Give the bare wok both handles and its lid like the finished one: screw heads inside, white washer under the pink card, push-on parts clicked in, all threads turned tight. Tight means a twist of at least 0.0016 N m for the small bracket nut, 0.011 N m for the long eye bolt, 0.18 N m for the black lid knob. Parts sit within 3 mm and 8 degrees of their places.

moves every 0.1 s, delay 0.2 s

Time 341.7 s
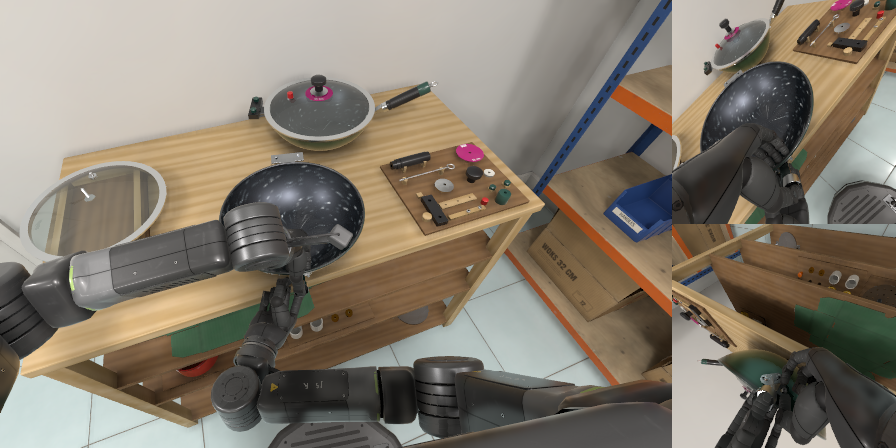C552 R479637326515460590512591539002t512535605i524559607m507544576r490541568l479540561e541624272 L486633323510597479500478402043t515483624i521423625m504428625r488428622l473429609e405587285 E490552

Rt504505499i496494498
hold
Rt503502500i497497500
Rt503502499i497498499
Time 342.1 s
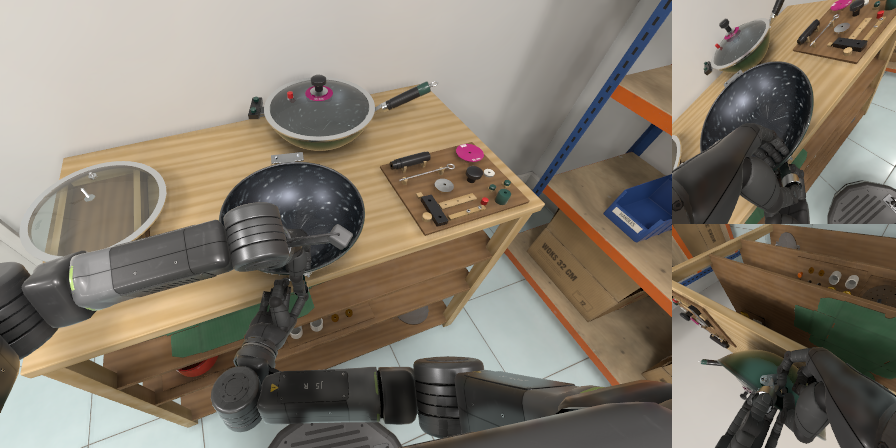C552 R480637326515460590512591539000t510539605i525554607m507544576r490541568l479540561e541624272 L486633323510597478500478402043t515483624i521423625m504428625r488428622l473429609e405587285 E490552

Rt503502499
Rt504502498i498498498
Rt504502498i497498498
Rt505501499
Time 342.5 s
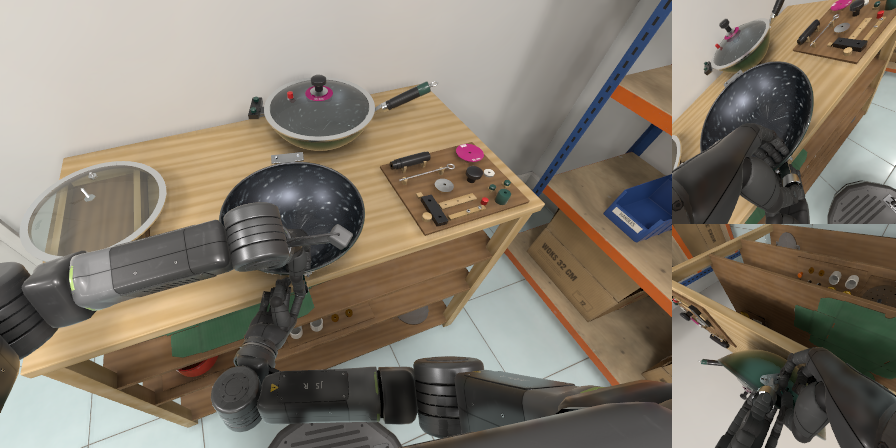C552 R480638326515460590512591539000t512538606i523555608m507544576r490541568l479540561e541624272 L486633323510597479500478402043t515483624i521423625m504428625r488428622l473429609e405587285 E490552

Ri498497498
Rt503502499i499497499
Rt501499500i499500500
Rt501498500i499503500
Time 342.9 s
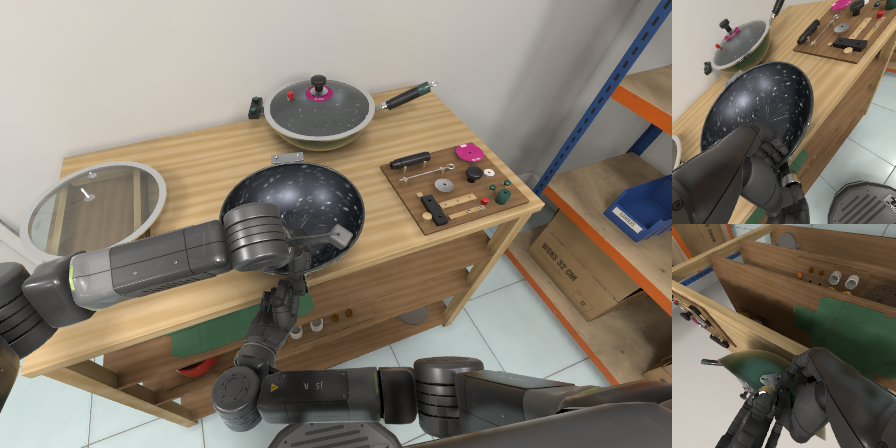C552 R480638326515460590512591539000t517537605i520556608m507544576r490541568l479540561e541624272 L486633323510597479500478402043t515483624i521423625m504428625r488428622l473429609e405587285 E490552

Rt501497500i499505500
Rt499497500i500504500
Rt495499500i504502500
Rt492500500i508498500
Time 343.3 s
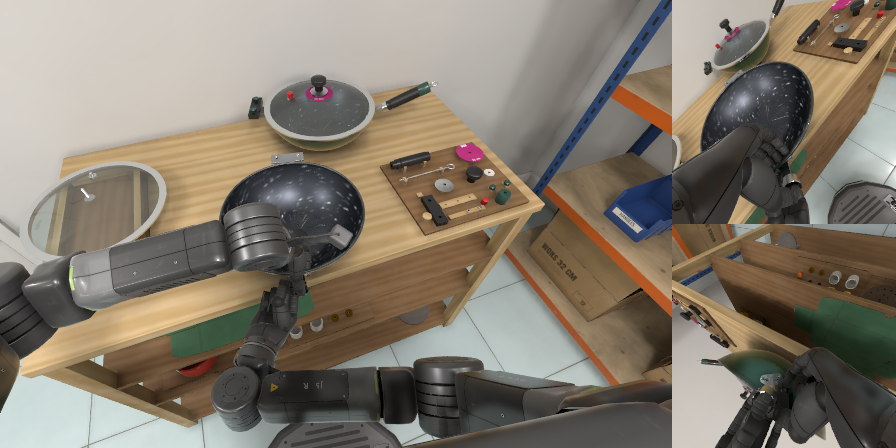C552 R479637326515460590512591539001t518535605i518559607m507544576r490541568l479540561e541624272 L486633323510597479500478402043t515483624i521423625m504428625r488428622l473429609e405587285 E490552

Rt491502500i508496500
Rt495502500i505496500
Rt499504500i500496499
Rt503505500i497494499
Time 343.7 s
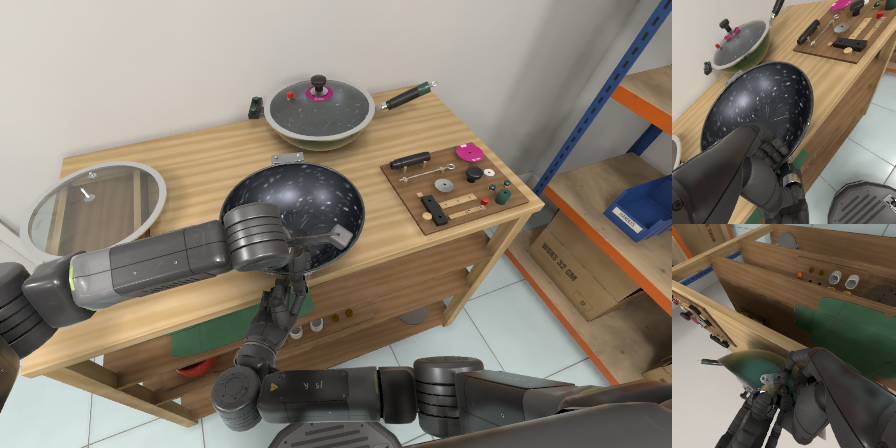C552 R479637326515460590512591539002t510535605i526559608m507544576r490541568l479540561e541624272 L486633323510597479500478402043t515483624i521423625m504428625r488428622l473429609e405587285 E490552

Rt504506499i496494498
Rt504503499i497496499
hold
Rt503501499i497499499
